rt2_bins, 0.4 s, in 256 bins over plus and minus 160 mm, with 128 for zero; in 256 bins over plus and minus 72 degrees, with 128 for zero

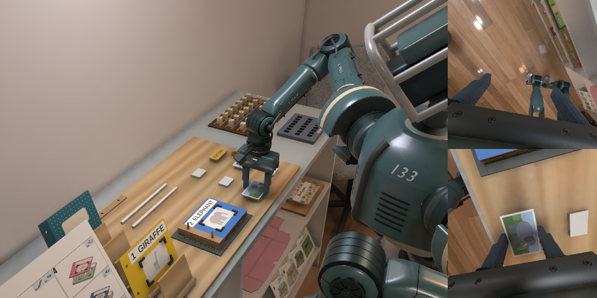R 200 -438 34, 0 0 -100, 72 -69 0, 54. L 393 339 265, 0 0 -100, 0 -100 0, 110. Base. Camera 633 662 827, -25 -83 -49, -96 28 2

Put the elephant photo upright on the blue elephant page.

0 154 149 152 128 128 128 154 128 128 128 128 128 128 0 128 128 128
